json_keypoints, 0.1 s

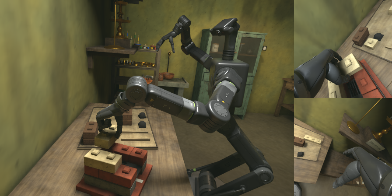R 406 -162 1240, 0 0 -100, 100 0 0, 96, tips 15 -12 123, 21 106 124, 4 106 125, -13 107 122, -28 104 102. L 486 615 965, 0 0 -100, -100 10 0, 33, tips 15 -14 124, 14 -79 125, 6 -45 63, -10 -43 56, -22 -41 51. Base. Camera 228 1212 1324, 19 -93 -31, -97 -23 8
{"right": {"points": [406.2, -161.9, 1360.4, 348.0, -162.1, 1240.4, 464.0, -162.2, 1240.3], "thumb": [15.0, -12.0, 123.1], "index": [21.1, 105.6, 124.2], "middle": [4.0, 106.3, 125.3], "ring": [-12.5, 106.7, 121.6], "little": [-28.1, 104.4, 102.2]}, "left": {"points": [485.4, 614.7, 1084.6, 459.1, 617.3, 964.5, 512.1, 612.2, 964.6], "thumb": [14.9, -13.8, 124.4], "index": [14.2, -79.5, 125.3], "middle": [6.5, -44.7, 62.7], "ring": [-10.1, -43.1, 55.7], "little": [-21.8, -41.3, 51.1]}, "base": [0.0, 0.0, 0.000]}

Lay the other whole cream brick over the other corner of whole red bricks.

{"right": {"points": [406.0, -161.9, 1360.4, 348.0, -162.0, 1240.4, 464.0, -162.0, 1240.4]}, "left": {"points": [486.5, 615.4, 1063.9, 467.5, 617.9, 943.9, 505.5, 613.9, 943.9], "thumb": [16.0, -39.8, 119.4], "index": [17.1, -54.4, 120.3], "middle": [6.5, -43.9, 63.2], "ring": [-10.0, -42.8, 55.7], "little": [-21.3, -41.0, 51.3]}, "base": [0.0, -0.1, 0.000]}
